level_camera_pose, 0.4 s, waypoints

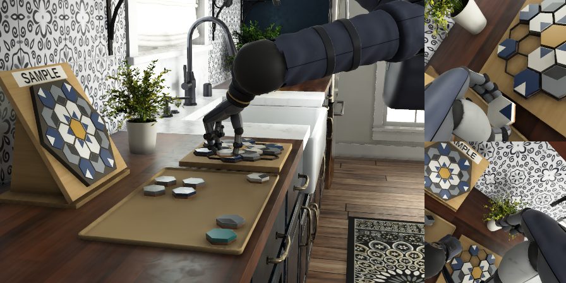R 91 -45 1335, 0 100 0, -96 0 28, 96, tips 15 -12 123, 21 106 124, 4 106 125, -13 107 122, -28 104 102. L 33 309 1336, 5 100 -4, 75 -6 -66, 41, tips 15 -18 124, 23 -74 126, 6 -74 126, -10 -40 59, -21 -39 54. Camera 1283, 0 21 98, 100 0 0
R523489584500600500404500528096t500500500i500500500m500500500r500500500l500500500 L508577584505600496575494434041t500500500i500500500m500500500r500500500l500500500

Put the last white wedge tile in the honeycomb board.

L507577606509599492573488432026t501489498i499507499m500506499r500499498l500500498
